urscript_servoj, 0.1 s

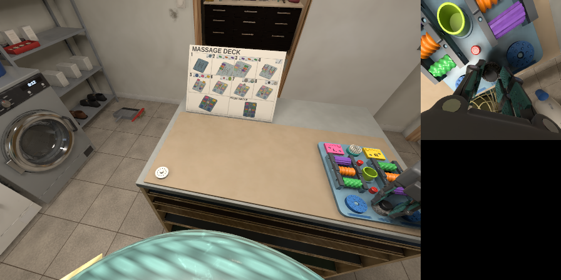R joints 132 81 54 135 -83 -89 -89, 492 -377 63, 1 0 -100, -63 -78 -1, 33. Torso joints 533. Camera 125 26 542, 65 23 -73, 34 -94 0
servoj([2.2956, 1.4209, 0.9350, 2.3597, -1.4537, -1.5522, -1.5538])
rq_move(179)
set_torso([0.533])

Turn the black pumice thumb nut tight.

servoj([2.2956, 1.4209, 0.9348, 2.3609, -1.4537, -1.5514, -1.5526])
rq_move(213)
